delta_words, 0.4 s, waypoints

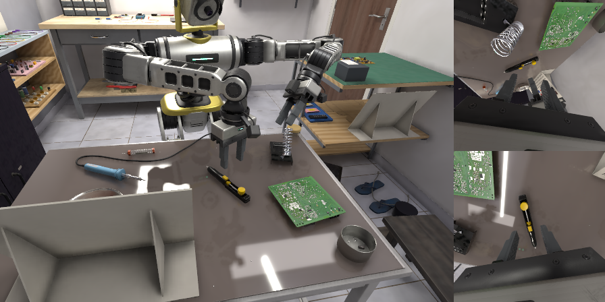R 27 409 553, 0 100 1, -76 0 -66, 46. L 183 349 674, -49 71 -52, 27 -44 -86, 50. Base. Camera 1242, 2 57 82, 100 -3 0

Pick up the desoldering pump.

R left 2 down 99 away 7 tipnear 1 close 3 L right 0 B500500500
